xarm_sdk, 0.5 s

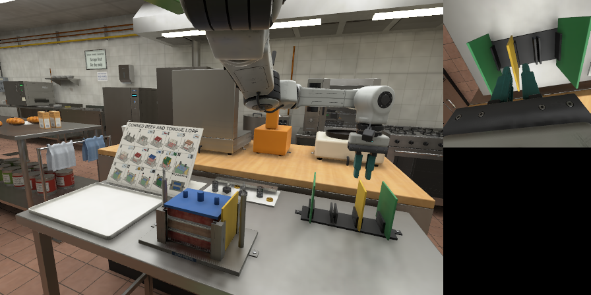R 879 -139 178, 0 0 -100, -20 98 0, 20. Base. Camera 87 -158 400, 80 55 -22, 57 -82 3
arm.set_servo_cartesian([878.6, -139.1, 177.9, -179.8, -0.1, -168.3])
arm.set_gripper_position(181)
base.move(0.0, 0.0, 0.0)

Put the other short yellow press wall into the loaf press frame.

arm.set_servo_cartesian([881.7, -147.9, 139.0, -179.8, 0.0, -168.4])
base.move(0.1, -0.2, 0.0)
